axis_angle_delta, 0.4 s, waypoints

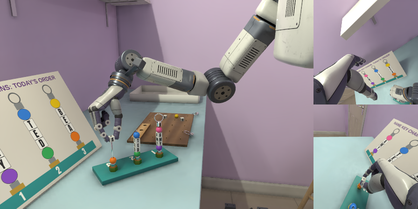R 533 0 117, -25 25 -94, 72 70 -1, 3, tips 16 33 124, 16 59 126, 7 45 65, -10 42 58, -22 41 53. L 624 -19 495, 0 0 -100, -100 0 0, 96, tips 15 12 123, 21 -106 124, 4 -106 125, -13 -107 122, -28 -104 102. Camera 281 565 364, 21 -94 -26, -98 -21 -2

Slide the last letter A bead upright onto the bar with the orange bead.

right position: 0.0 0.0 -4.5; rotation: 0.25 -0.82 -0.51 0.1; gripper: 0.0; thumb: 0.1 0.5 -0.1; index: 0.1 -0.5 -0.1; middle: 0.0 0.0 0.0; ring: 0.0 0.1 0.0; little: 0.0 0.0 0.1
left position: 0.0 0.0 0.0
